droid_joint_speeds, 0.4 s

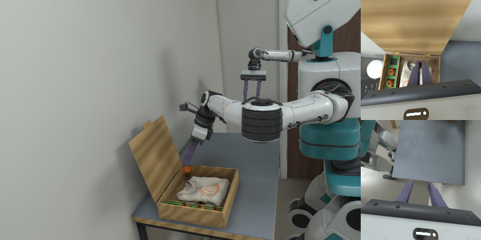R joints 93 82 -80 116 -65 84 -56, 382 -284 172, 7 43 -90, 100 1 8, 50. L joints 107 61 -106 116 -110 76 74, 521 302 125, 45 12 -88, 26 -97 0, 7. Torso joints 308. Base. Camera 125 1075 609, 43 -84 -34, -90 -40 -14

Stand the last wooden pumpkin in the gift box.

[0.00, 0.00, 0.00, 0.00, 0.00, 0.00, 0.00, 0.61, -0.02, 0.53, 0.04, -0.16, 0.13, -0.26, -1.00, 0.95, 0.000, 0.000, 0.000, 0.000]
